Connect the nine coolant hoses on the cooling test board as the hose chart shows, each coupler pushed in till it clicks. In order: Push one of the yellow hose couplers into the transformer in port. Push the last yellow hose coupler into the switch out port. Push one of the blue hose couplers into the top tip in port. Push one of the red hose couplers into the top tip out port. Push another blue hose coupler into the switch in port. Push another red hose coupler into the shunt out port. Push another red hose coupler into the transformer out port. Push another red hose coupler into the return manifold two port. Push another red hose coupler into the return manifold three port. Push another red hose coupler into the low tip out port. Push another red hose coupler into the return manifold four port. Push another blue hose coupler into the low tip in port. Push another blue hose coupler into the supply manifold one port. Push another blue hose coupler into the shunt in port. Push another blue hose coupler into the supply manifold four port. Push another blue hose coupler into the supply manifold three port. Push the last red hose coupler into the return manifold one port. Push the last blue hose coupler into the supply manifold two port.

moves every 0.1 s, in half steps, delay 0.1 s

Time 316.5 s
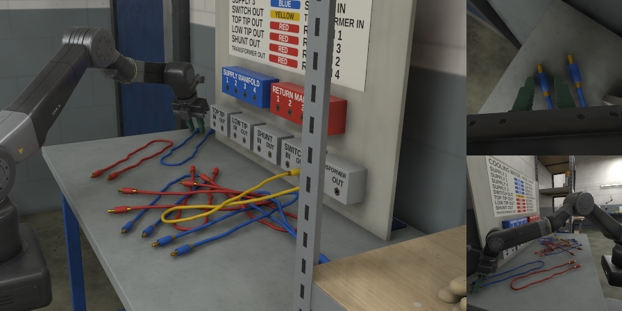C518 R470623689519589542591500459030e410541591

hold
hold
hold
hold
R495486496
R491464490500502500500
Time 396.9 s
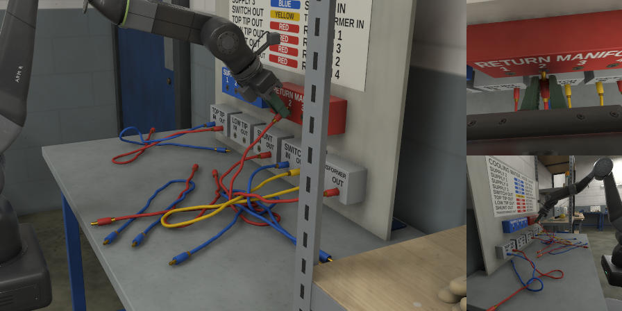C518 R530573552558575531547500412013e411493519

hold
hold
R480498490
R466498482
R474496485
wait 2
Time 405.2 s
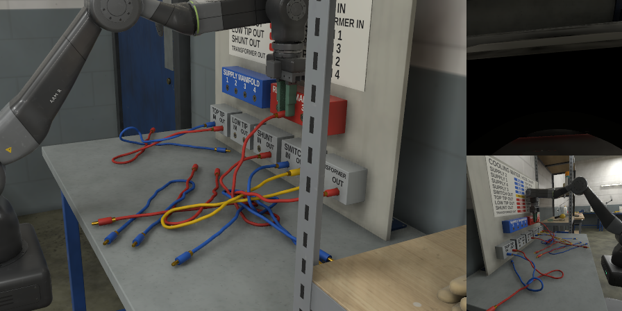C518 R531573553502600501546500411022e439513532

hold
R496500499504500491500
R496500499511500478500
R494498498519500464500
R493498497524500456500
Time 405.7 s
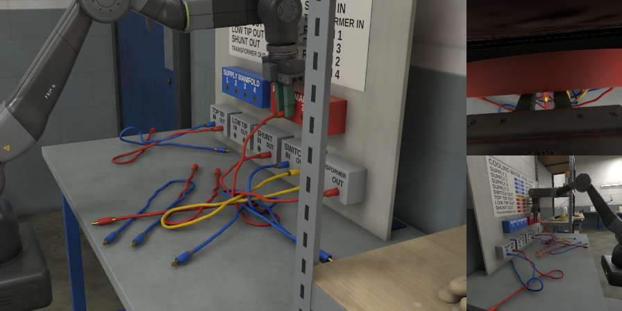C518 R531574553513599507546500411022e435508530

R491498496523500459500
R493498497517500468500
R496498499510500480500
hold
hold
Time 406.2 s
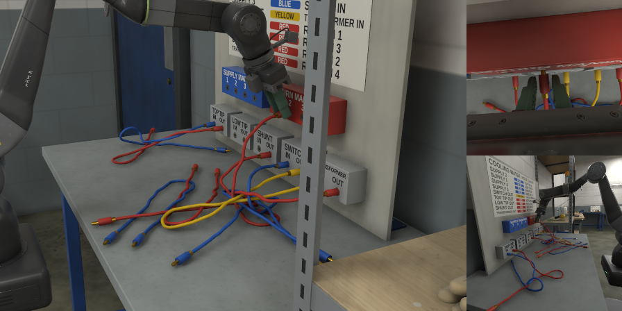C518 R530574552540589521546500411022e419497522

hold
R493498497
R489498496
hold
hold
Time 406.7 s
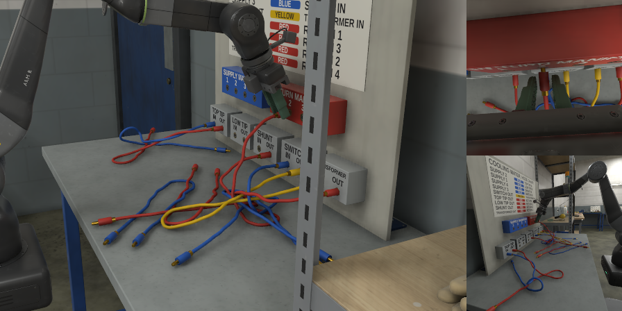C518 R529574552540589521546500411022e417496522

hold
hold
R497498501500500500478
hold
R498500499
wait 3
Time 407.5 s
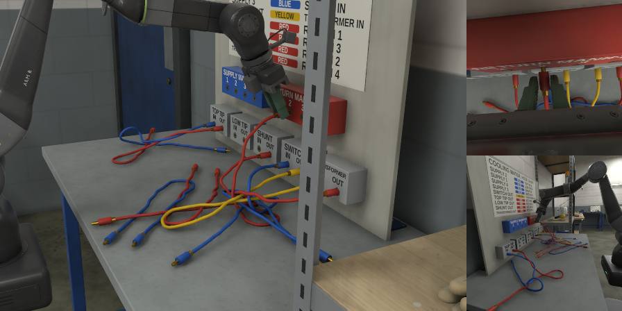C518 R529574552540589521547500411014e418496522

R500498500
R507498505501500498500
R515498510
R526498515501500496500
R530498516503500493500
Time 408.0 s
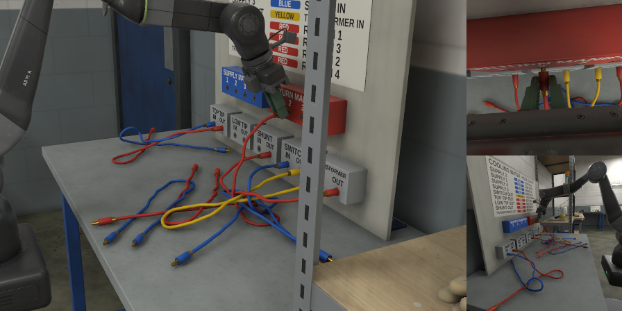C518 R529574552539590521546500411013e419497523

R520498510503500493500
R505498504501500496500
R503498503
hold
R505498504
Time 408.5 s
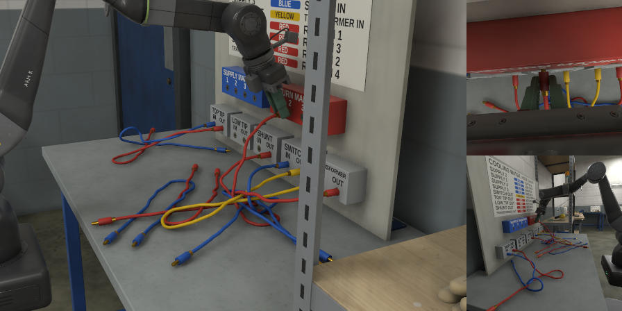C518 R529574552539590520546500411013e419497523

hold
R505498504501500498500
R503498503498500506500
R505498504493500512500
R517498511
R530500516501500498500
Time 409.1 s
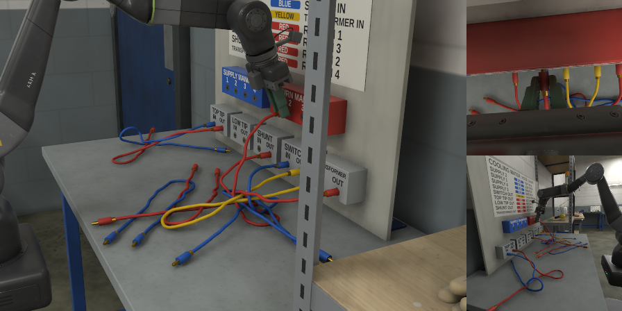C518 R529574552533593517546500411013e421498524

R528502516
hold
R514500508502500494500
R500500500501500496500
R498500499
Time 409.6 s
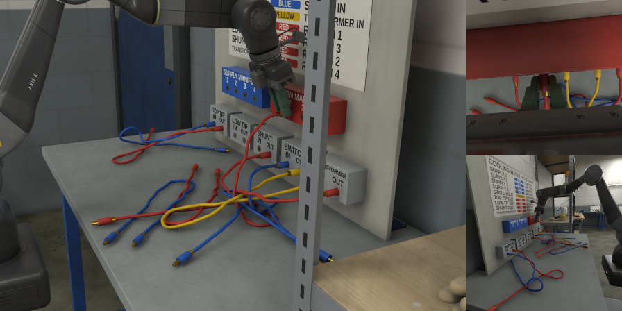C518 R530574552532593517546500411013e423500525

hold
R499500502
hold
R498498499
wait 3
R498498499500500500512
hold
hold
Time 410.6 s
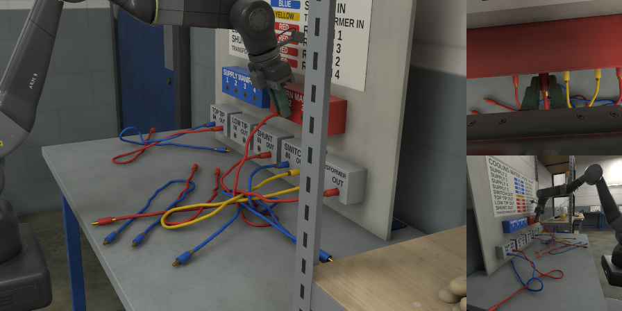C518 R530574552533593518547500412013e422499524

hold
R496498499
R490480498
R481456494500498500500
R469426503501490498500
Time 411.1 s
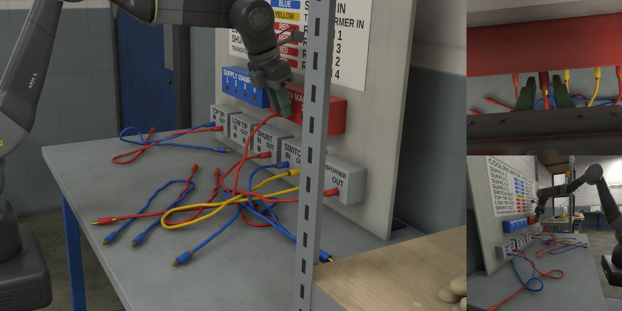C518 R529572552533593518547500411025e421498524

R460404514501478498500
R447400535503462497500
R437414557504446495500
R425444569507434494500
R418476575509426495500
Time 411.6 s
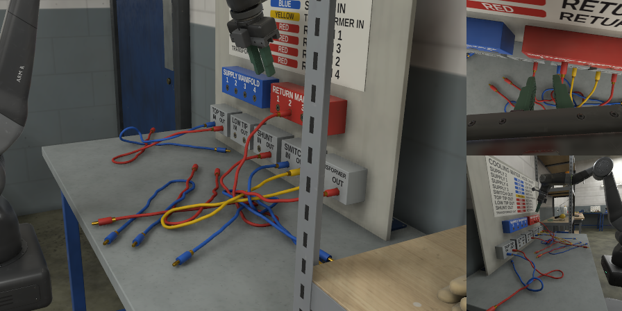C518 R517549559529591528570500428025e410493521

R419516573508426497500
R425552569508432497500
R443586552507450499500
R463612533504468500500
R477624519502478501500
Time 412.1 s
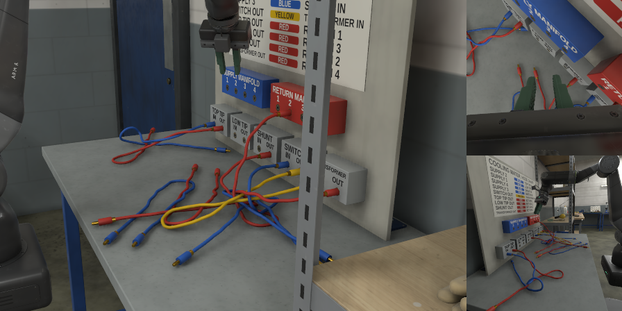C518 R498557578509588547598500483025e405491521

R481626514502484501500
R484626513502488501500
R485626511502488501500
R485622511503488499500
R485614511503490499500
